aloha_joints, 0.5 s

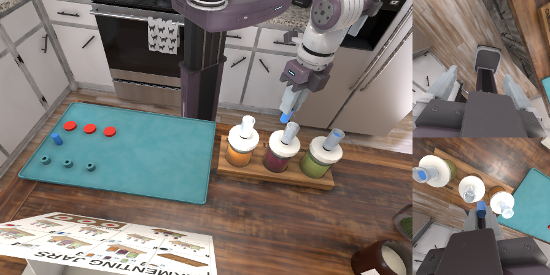R joints 9 27 27 86 -1 40 2, 480 -258 266, 0 -1 -100, -18 -98 1, 20. L joints -6 10 26 111 0 34 7, 385 152 299, 0 0 -100, 0 -100 0, 94. Torso joints 971. Base. Camera 664 -715 641, -46 45 -76, 63 77 8
[-0.113, 0.169, 0.446, 1.941, -0.004, 0.585, 0.116, 1.00, 0.158, 0.467, 0.463, 1.501, -0.016, 0.706, 0.030, 0.21, 0.971, 0.000, 0.000, 0.000]

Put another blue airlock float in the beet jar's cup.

[-0.113, 0.168, 0.446, 1.942, -0.002, 0.585, 0.114, 1.00, 0.095, 0.550, 0.443, 1.419, -0.012, 0.717, 0.013, 0.12, 0.971, 0.000, 0.000, 0.000]
